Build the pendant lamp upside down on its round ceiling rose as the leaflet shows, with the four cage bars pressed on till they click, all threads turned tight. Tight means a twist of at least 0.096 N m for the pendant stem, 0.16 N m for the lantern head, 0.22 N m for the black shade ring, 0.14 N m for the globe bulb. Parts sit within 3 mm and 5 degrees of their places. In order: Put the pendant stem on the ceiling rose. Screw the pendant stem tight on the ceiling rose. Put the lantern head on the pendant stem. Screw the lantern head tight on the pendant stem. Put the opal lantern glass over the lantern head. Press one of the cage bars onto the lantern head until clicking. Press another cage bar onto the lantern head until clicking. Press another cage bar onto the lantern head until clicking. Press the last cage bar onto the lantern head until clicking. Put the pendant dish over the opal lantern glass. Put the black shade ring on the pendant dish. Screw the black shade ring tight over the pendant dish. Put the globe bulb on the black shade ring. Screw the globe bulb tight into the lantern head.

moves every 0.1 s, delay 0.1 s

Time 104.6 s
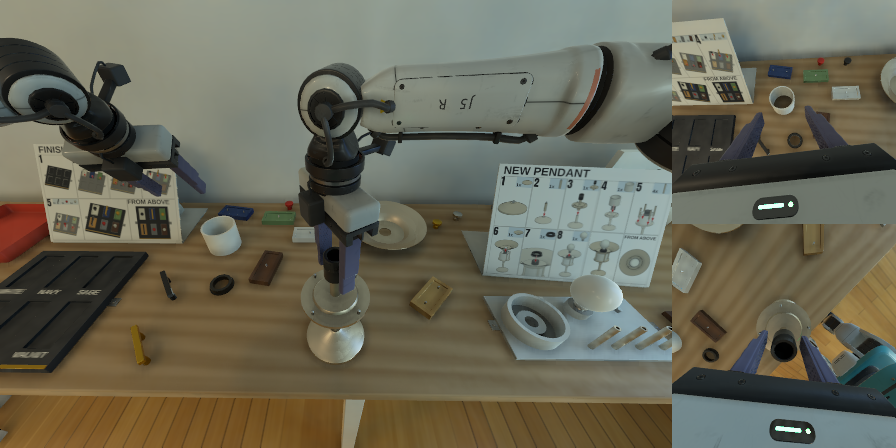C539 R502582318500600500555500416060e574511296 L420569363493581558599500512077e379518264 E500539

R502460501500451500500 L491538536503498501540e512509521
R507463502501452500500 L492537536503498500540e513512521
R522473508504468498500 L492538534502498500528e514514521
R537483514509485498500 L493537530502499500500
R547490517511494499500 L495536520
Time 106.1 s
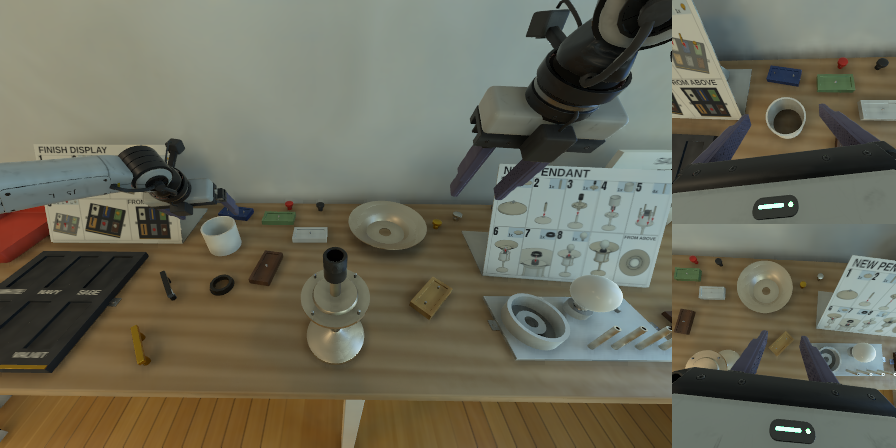C539 R564555341504588547599502488060e620514271 L415601386490579560599500516128e389530280 E500539

R547491517510498497500
R529495511506499498500 L500501500
R510499504
R500500500501500500500
hold
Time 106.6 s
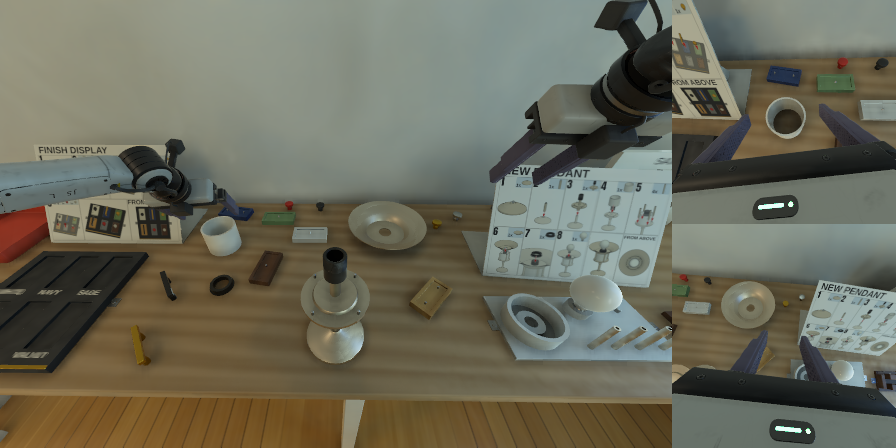C539 R580552347506582557600500490060e629521260 L415601386490579560599500516128e389530280 E500539

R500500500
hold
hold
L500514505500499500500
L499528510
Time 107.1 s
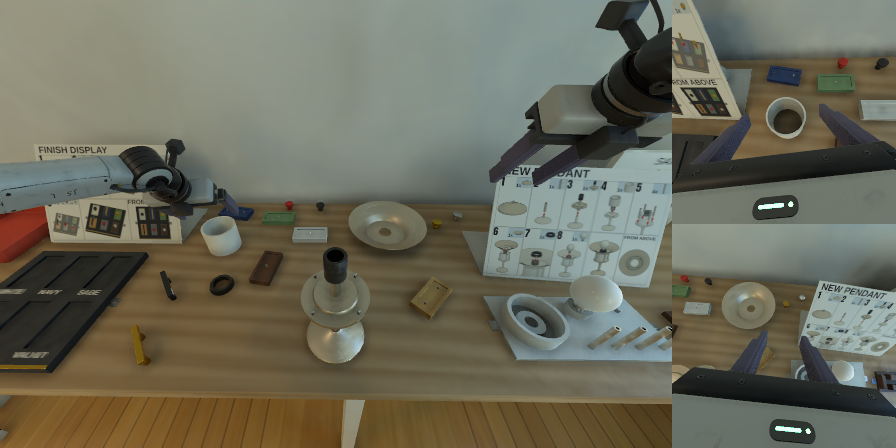C539 R580552347506582558600500490060e629521260 L415603387490579560599500517128e390531281 E500539

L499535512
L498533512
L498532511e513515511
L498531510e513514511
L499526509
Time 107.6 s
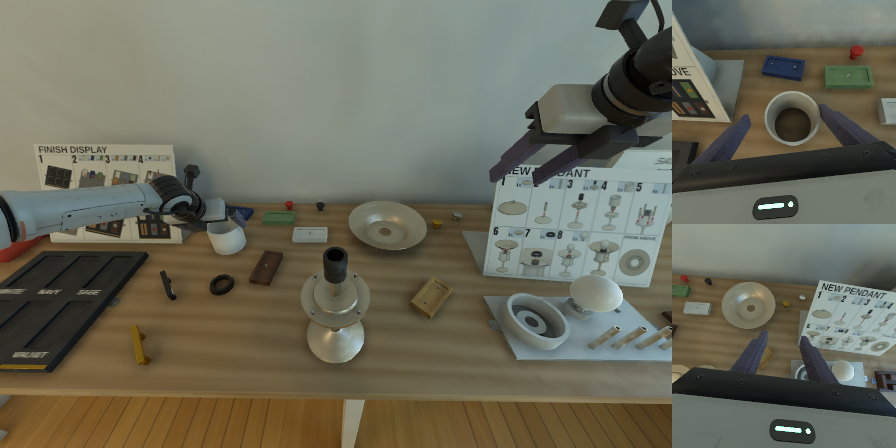C539 R580552347506582557600500490060e629521260 L414620393490579560599500517128e395538286 E500539

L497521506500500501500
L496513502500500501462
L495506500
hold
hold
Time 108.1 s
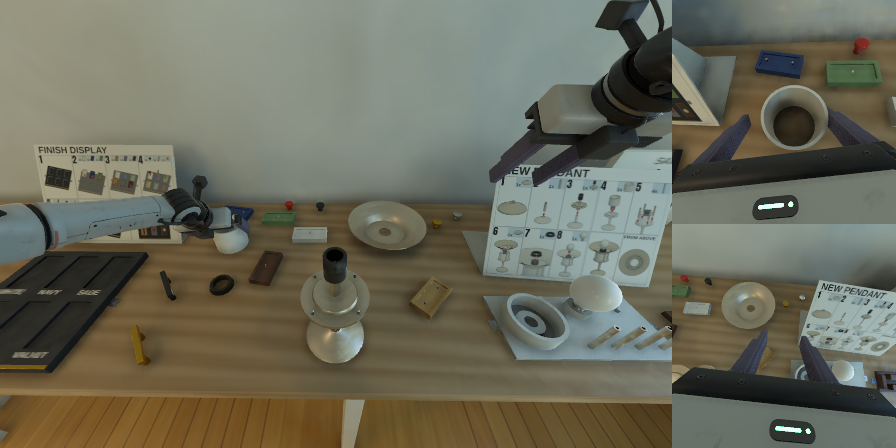C539 R580552347506582557600500490060e629521260 L415626396491579561599499516128e399543289 E500539

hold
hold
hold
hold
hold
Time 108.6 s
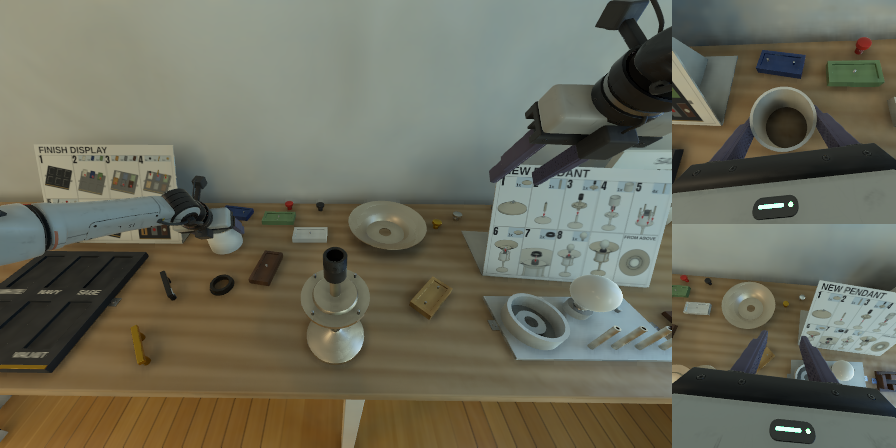C539 R580552347506582557600500490060e629521260 L414627396490579561599499516096e399543289 E500539

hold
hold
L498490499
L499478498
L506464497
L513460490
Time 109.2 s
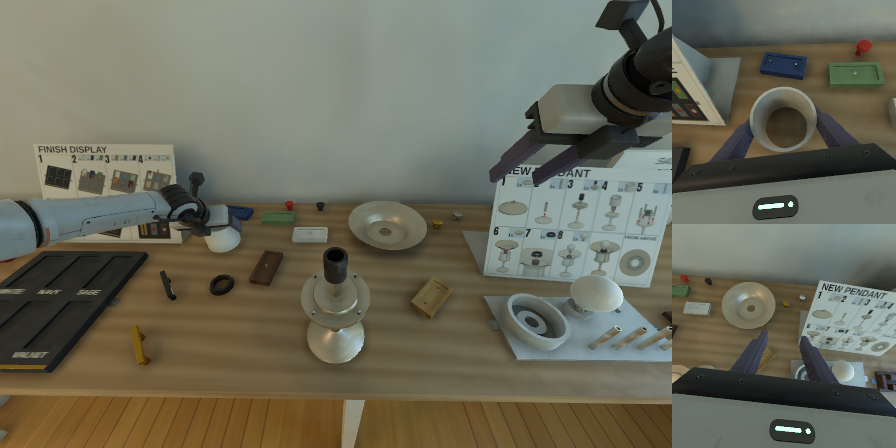C539 R580552347506582557600500490060e629521260 L414623395490579561599500517096e398541288 E500539

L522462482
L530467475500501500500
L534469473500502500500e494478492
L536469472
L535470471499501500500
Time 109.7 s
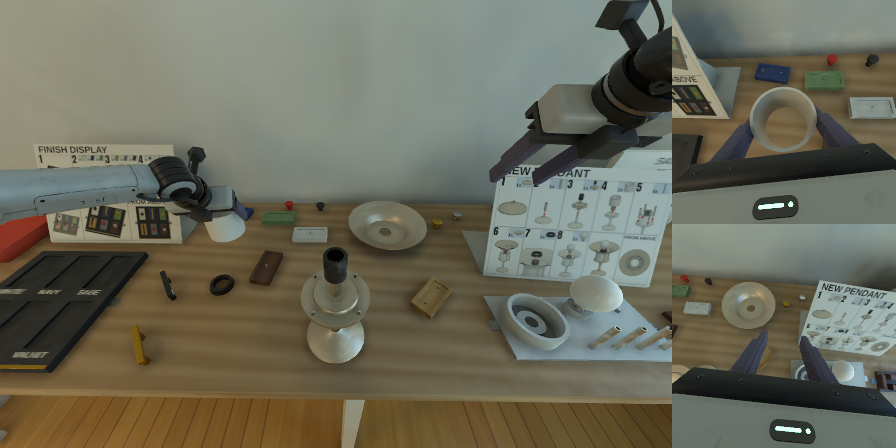C539 R580552347506582557600500490060e629521260 L428602383491579561599500515096e393527283 E500539

L535470472499502500500
L536470472
L536470472500501500500
L536470472500501500500e509479500
L535470472500502500500e510478500
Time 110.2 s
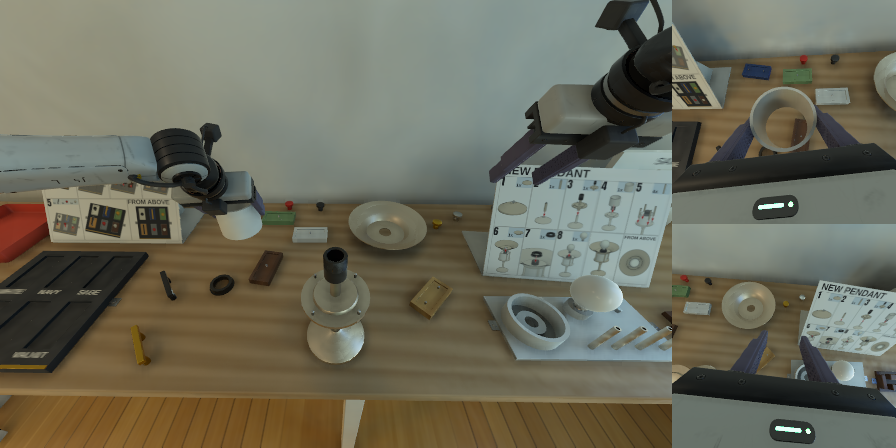C539 R580552347506582557600500490060e629521260 L445587369492579561599500513096e394520282 E500539

L535470471e512480501
L536470471499502499500e514480501
L536470472
L536469472500501500500
L535470471500501500500
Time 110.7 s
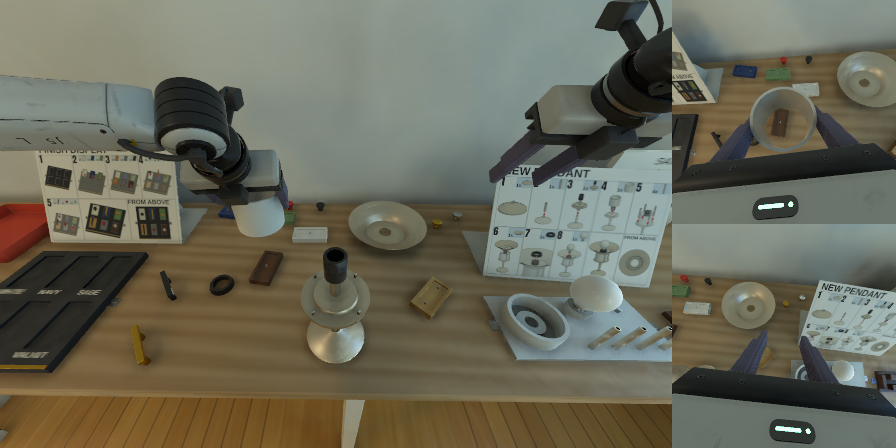C539 R580552347506582557600500490060e629521260 L464571354494579561599500510096e401509282 E500539

L535470472500502500500
L535470472500502500500
L535470472e526476498
L535470472500502500500e527476496
L534471472e527479495
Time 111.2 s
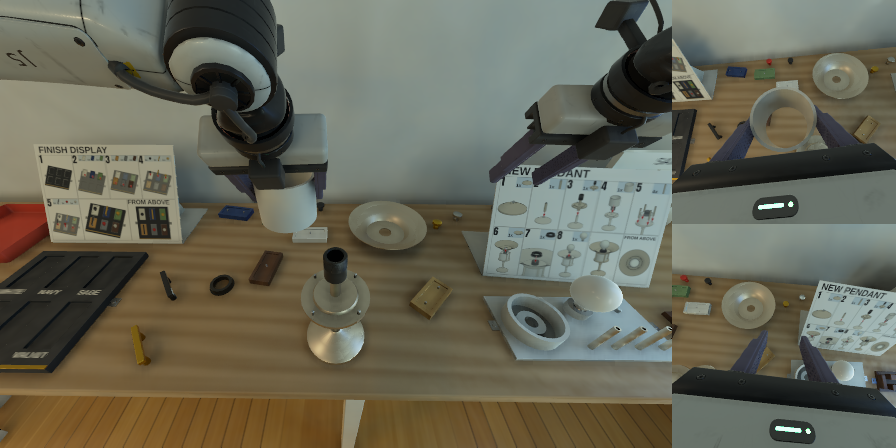C539 R580552347506582557600500490060e629521260 L484555339495579561600500508096e413497282 E500539

L532475474500501500500e527482495
L530482477500502500500e525486496
L523498482e519493499
L516514487e513500503
L508528494500501499500e507506507
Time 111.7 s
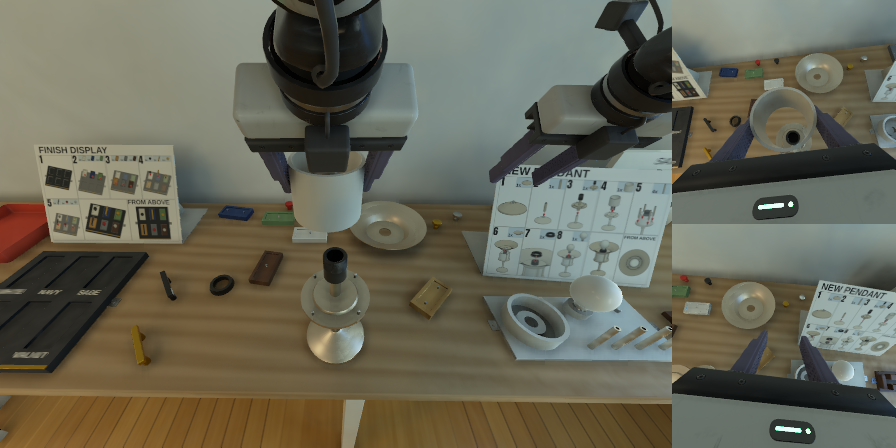C539 R580552347506582557600500490060e629521260 L500545325497579562600501505096e427488280 E500539

L502534498
L500523499499501500500
hold
hold
L500499500
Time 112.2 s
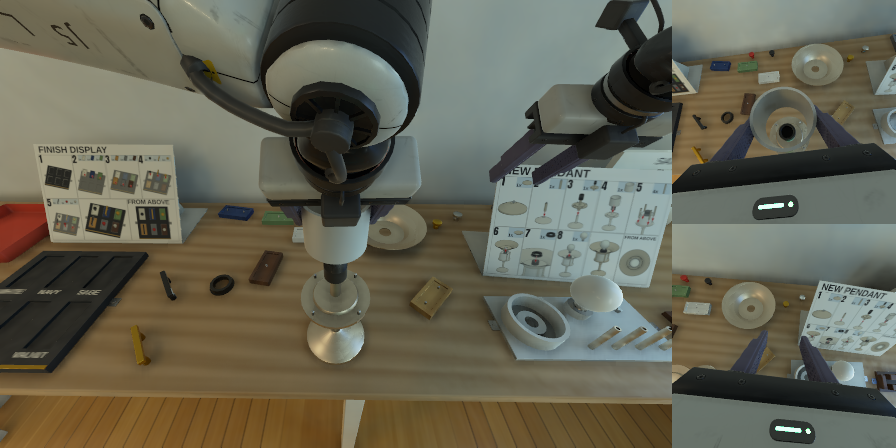C539 R580552347506582557600500490060e629521260 L502556324498579561600500504096e430491283 E500539

L500502500
L499514497
L499527493
L500533494501500500500
L500534497
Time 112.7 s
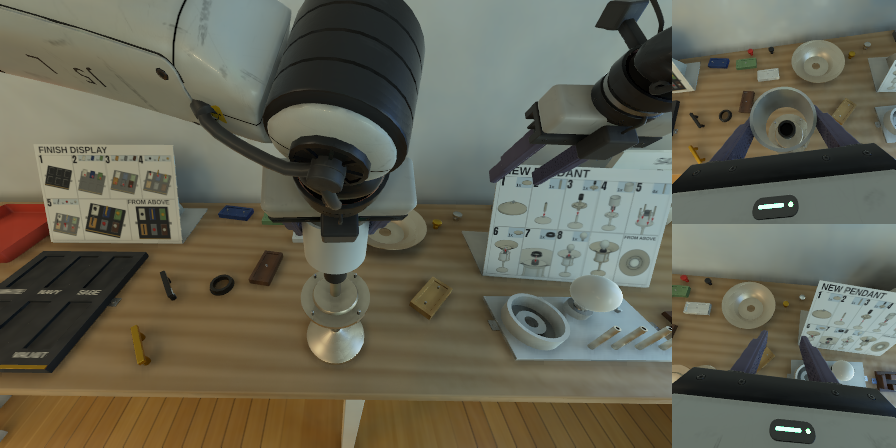C539 R580552347506582557600500490060e629521260 L502563322498579561600500504096e430493285 E500539

L500534499
L500534500e508512509
L500530500e508510508
L500524499e506510507
L500517499e504508505
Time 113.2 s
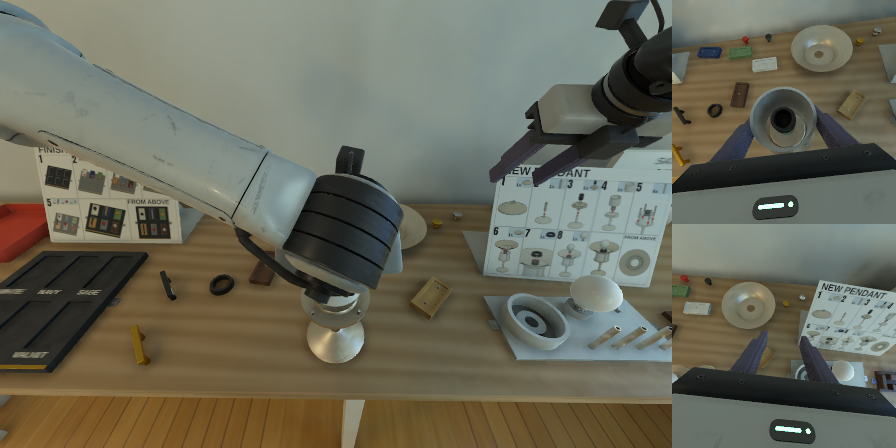C539 R580552347506582557600500490060e629521260 L502581322498579562600500504096e435500290 E500539

L500512500e503505503
L500509500
L500508500
L500504500
L500501499
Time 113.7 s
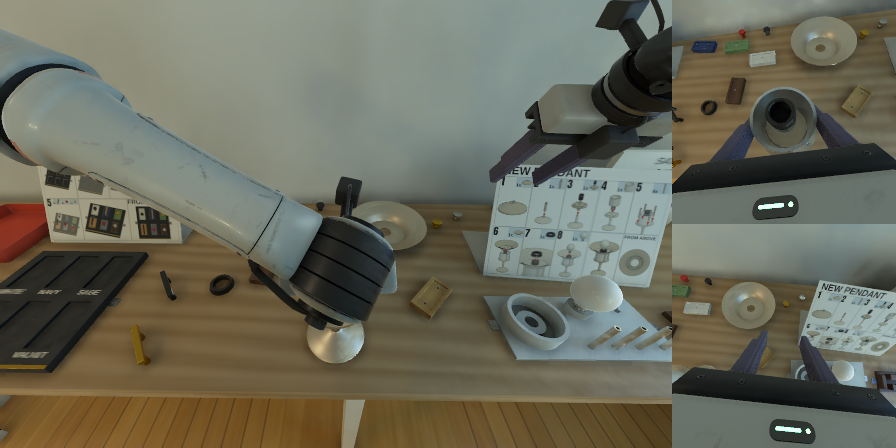C539 R580552347506582557600500490060e629521260 L502588322498579562600500504096e437503293 E500539

hold
hold
R521511493496504503470 L500501500499500501525
R541521485493509506500 L500498499
R550525482492510507500 L500480494
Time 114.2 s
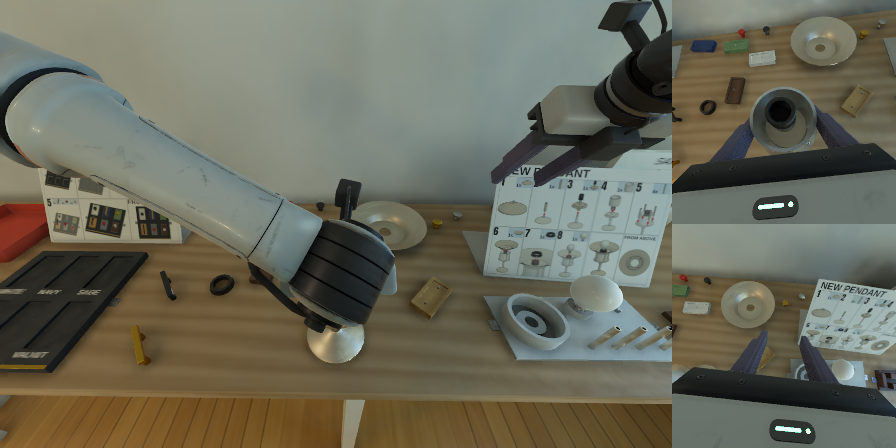C539 R584554346506583555599501488060e631522258 L502589322498579561600500504096e437503293 E500539

R549525482492510507500 L501458489
R548524481491511506500 L500449485
R548524482491511506500 L498452483500500500500e490475482
R549525483491511505500 L492459488e485480483
R549525482492511505500 L483468495e477488486
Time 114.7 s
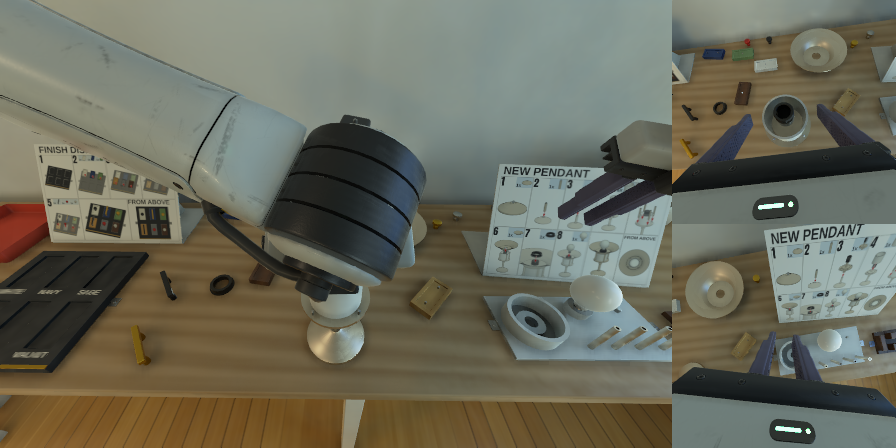C539 R610568336504591541594511468030e638532244 L502569315498579561600500503121e432494286 E500539

R547524482492511504500 L469480507499499500500e464499489
R548524482491512504500 L457490517499498500500
R548524483491512503500 L451495522
R548524483492511503500 L452496522499499500500
R548523482492512503500 L453495522499498500500
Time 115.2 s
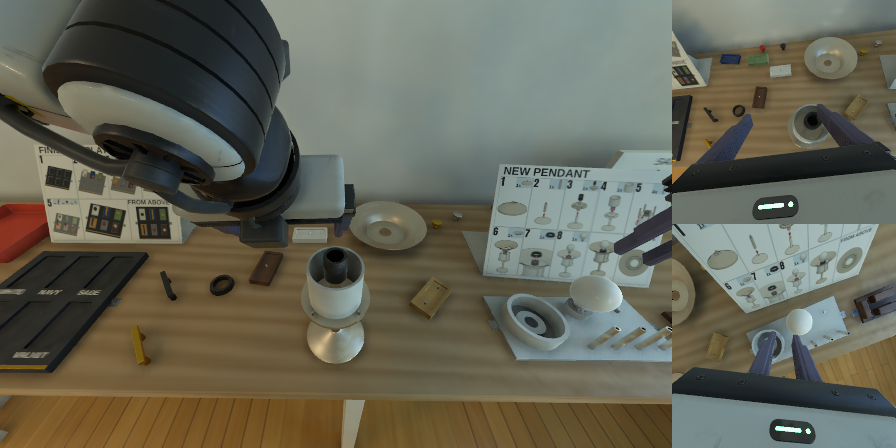C539 R637581326502597525584512446030e639536237 L484559320497580561600500505121e411494279 E500539

R549523482491512502500 L452495522e460517480
R548523483491512501500 L452495522499498501500e462517479
R547523483492512501500 L452495522e467518479
R546524483492512501500e496496517 L452495522e471518479
R542525485492511501500 L452495521500498500500
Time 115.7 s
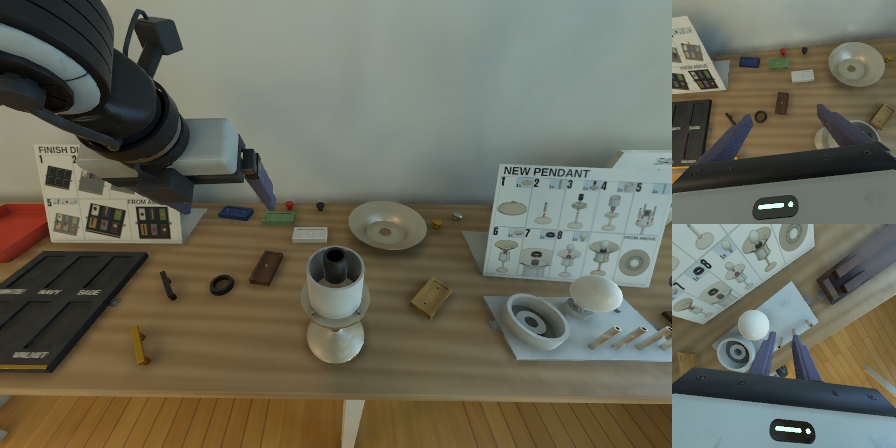C539 R664594316500600508569506428030e639537241 L458556332496581559600500507121e389505269 E500539

R529527491495507499500 L452495522499498500500
R515530495 L452495522
R506520499 L452494522500498501500
L455495520500498501500
R499500501500500500500 L472497512
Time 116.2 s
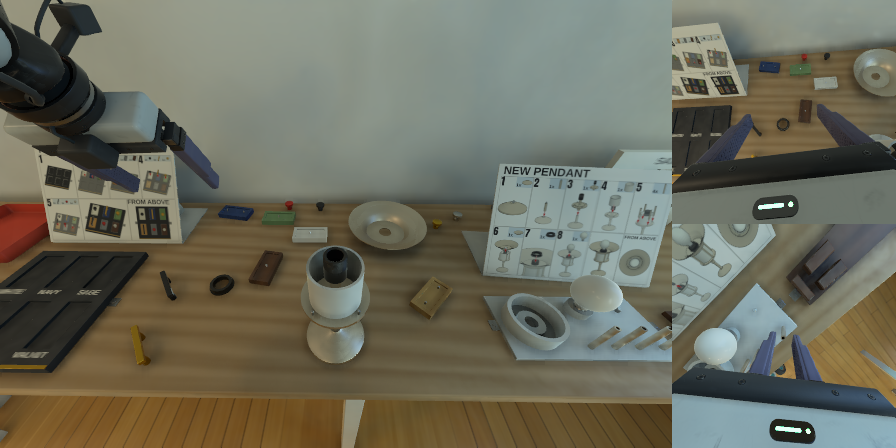C539 R677608311500600500561500420030e637537248 L431553344495582558600500509121e378514259 E500539

L491499504500499500500
hold
hold
hold
hold
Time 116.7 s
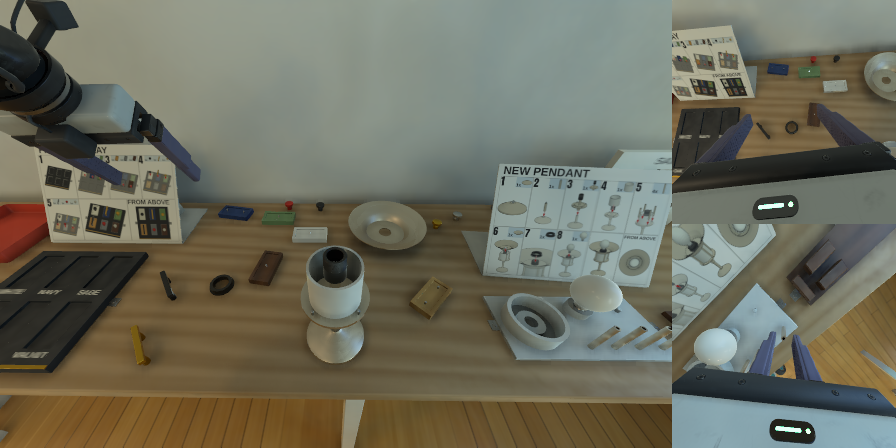C539 R677608312500600500561500420030e637537248 L424552347494582557599500510121e376516258 E500539

R500514500
R500528499
R500532499
R500530500
R500524500
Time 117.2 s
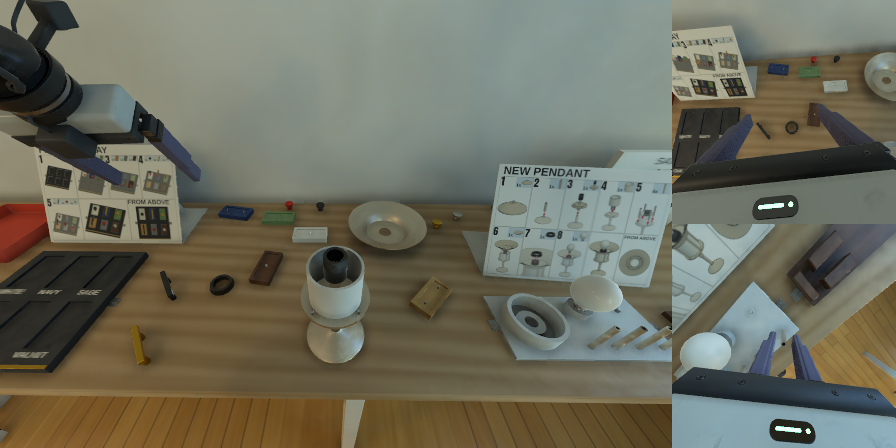C539 R677617311500600500561500420030e637540249 L424552347494582557599500511121e376516258 E500539

R500517500
R500509500
hold
hold
R500500500500500500470
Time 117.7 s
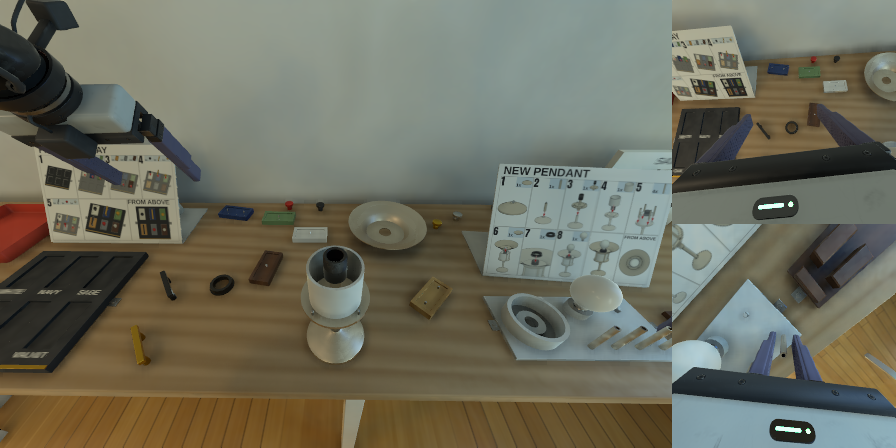C539 R677625311500600500561500421030e636542250 L424552347494582557599500511121e376516258 E500539

hold
R500500500
hold
hold
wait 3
R500488500
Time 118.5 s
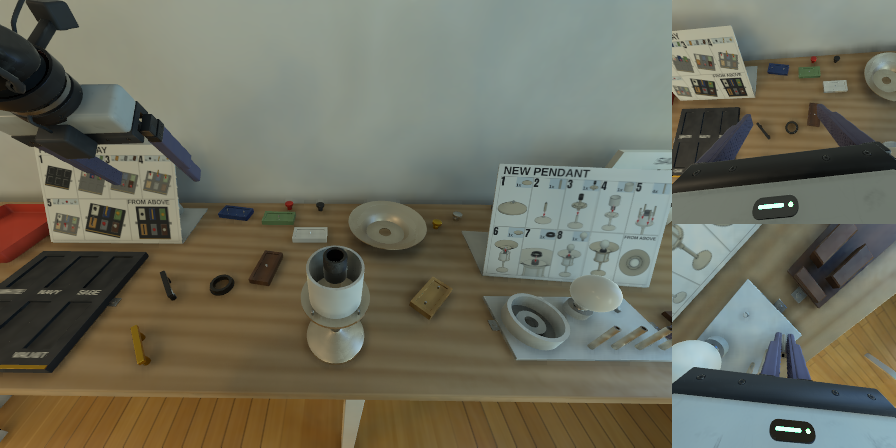C539 R677625311500600500561500421010e636542250 L424552347494582557599500511121e376516258 E500539

R500474500
R500460500
R497452500
R485457501500500500500
R470467503
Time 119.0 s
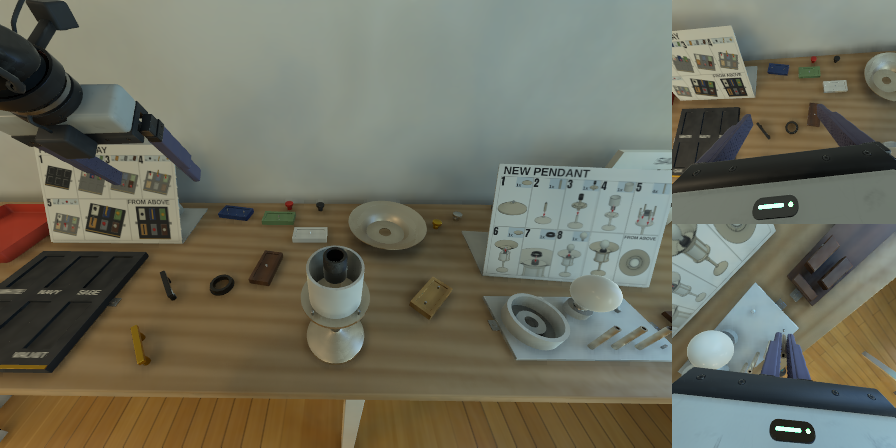C539 R676609311500600500561500421010e637538247 L424552347494582557599500511121e376516258 E500539

R458476505499499500500
R449482507
R446485507500499501500
R445486506500498501500
R445486506e498494503
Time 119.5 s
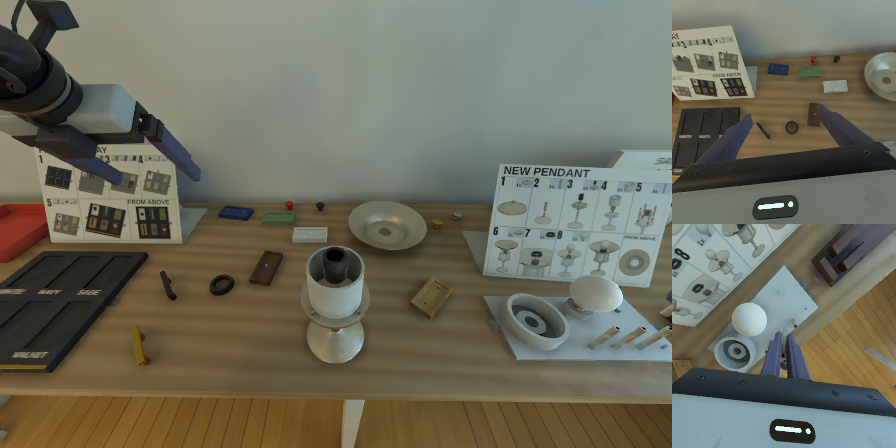C539 R654596314502600501562500421010e639537240 L424552347494582557599500511121e376516258 E500539

R444485506499499502500
R445485507499498502500
R445486507
R445486506500499501500
R445485506500499501500
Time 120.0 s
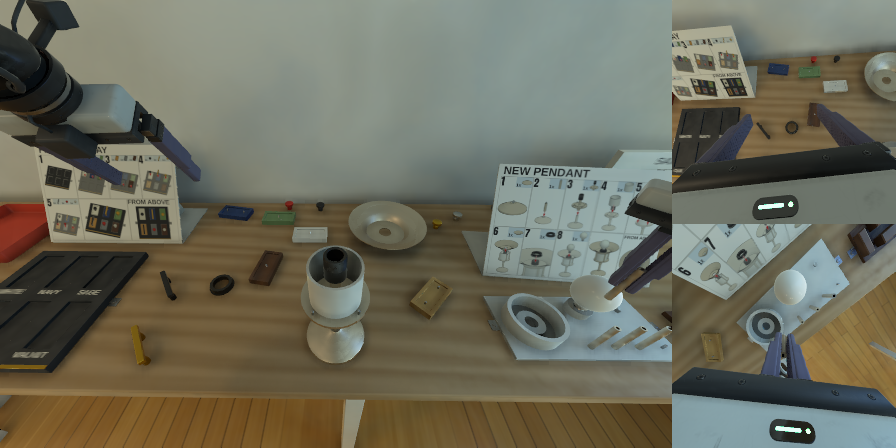C539 R624588317501600500564500423010e638534245 L424552347494582557599500511121e376516258 E500539

R445485506500498501500e491486522
R446485507
R446485507500499501500
R446485506499498501500
R446485506
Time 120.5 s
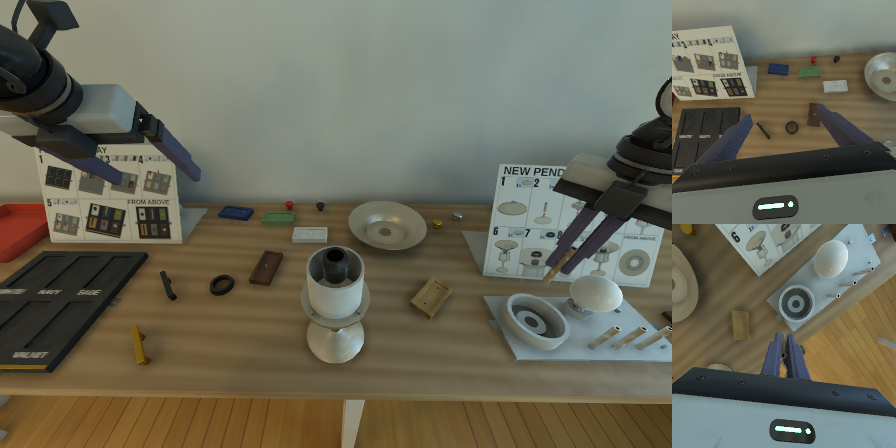C539 R594580321501600501566500424010e632527258 L424552347494582557599500511121e376516258 E500539

R446485506500499500500
R446485507e475481528
R447485507500498501500
R447485506500498501500
R446485506 L500500500
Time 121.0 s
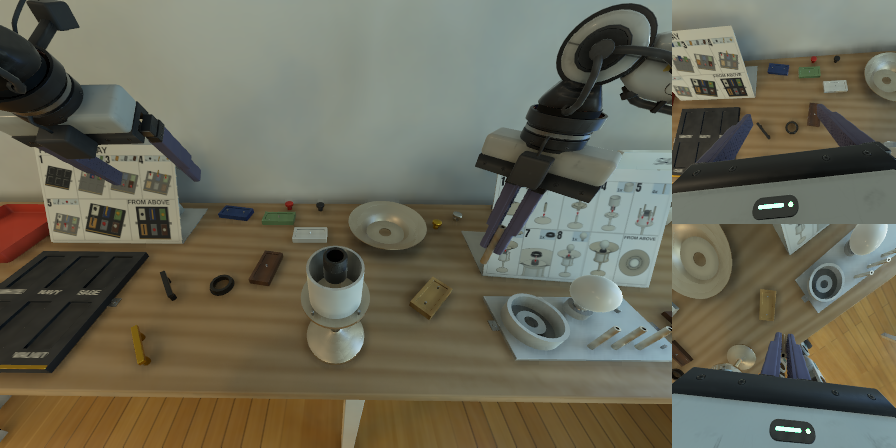C539 R565571324501600500568499426010e618518275 L424552347494582557599500511121e376516258 E500539

R446485507501499501500
R446484506500498501500
R447485506
R447485506501499500500
R448487506501498500500
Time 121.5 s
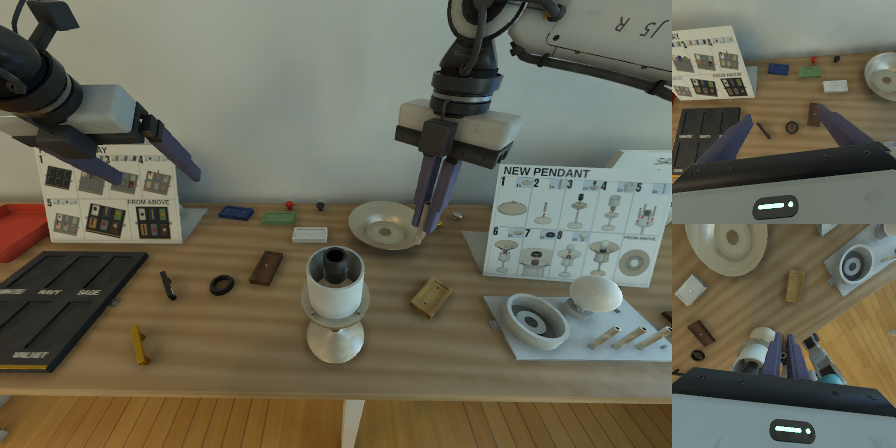C539 R535563327500600499569499428010e597510288 L424552347494582557599500511121e376516258 E500539

R453491506
R468503504
R483514502
R495513501
hold
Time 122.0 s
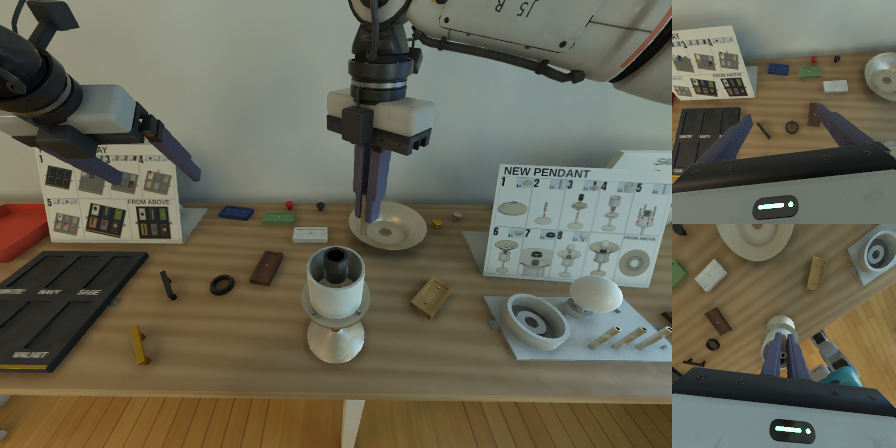C539 R514562330501600500571499429010e578508294 L424552347494582557599500511121e376516258 E500539

hold
R500500500
R500502500
R499514499
R498526498
